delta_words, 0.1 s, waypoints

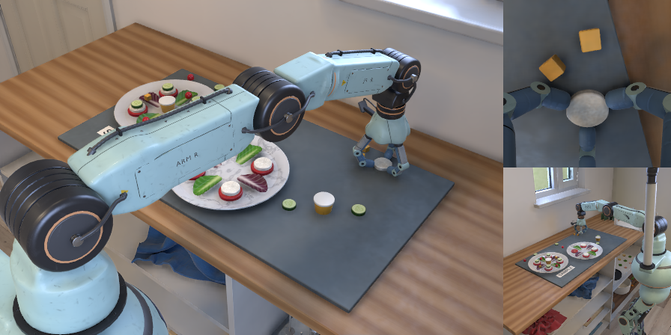R 289 817 1020, 2 100 2, 100 -2 -2, 38, tips 0 -27 133, 24 14 133, -22 13 133. Base. Camera 829, -1 63 78, 100 2 0

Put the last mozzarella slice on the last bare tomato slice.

R up 4 close 15t500502500i496498498m501499499 B500500500
